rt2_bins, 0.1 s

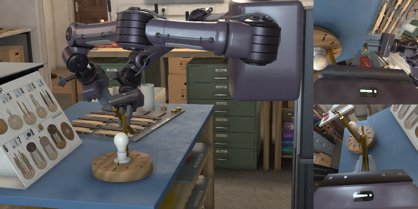R 488 -159 102, -1 82 -57, 94 -18 -28, 14. L 525 -100 187, -33 -55 -77, 2 -82 58, 27. Base. Camera 171 1512 574, 12 -96 -24, -99 -11 -4

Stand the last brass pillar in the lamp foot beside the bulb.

0 129 128 128 128 128 128 255 128 128 128 128 128 128 192 128 128 128
